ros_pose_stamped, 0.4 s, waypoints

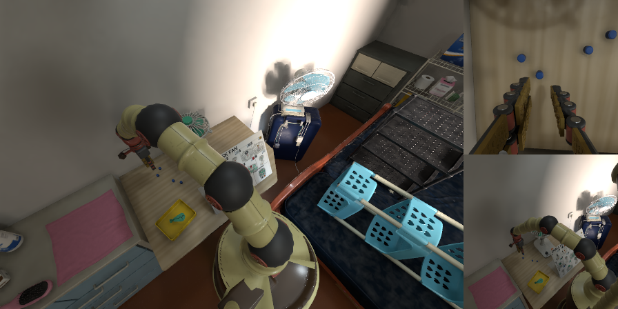R 723 154 124, -1 -1 -100, -100 -10 1, 27. Base. Camera 37 147 965, 44 -37 -81, -64 -77 1
pose: {position: {x: 0.7228, y: 0.1544, z: 0.1242}, orientation: {x: 0.741, y: -0.671, z: -0.002, w: 0.006}}
gripper: {position: 0.0267}
base: {forward: 0.0000, left: 0.0000, turn_left: 0.000}

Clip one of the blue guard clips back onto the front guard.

pose: {position: {x: 0.7232, y: 0.1560, z: 0.0284}, orientation: {x: 0.714, y: -0.700, z: 0.000, w: 0.000}}
base: {forward: 0.0001, left: 0.0000, turn_left: 0.000}
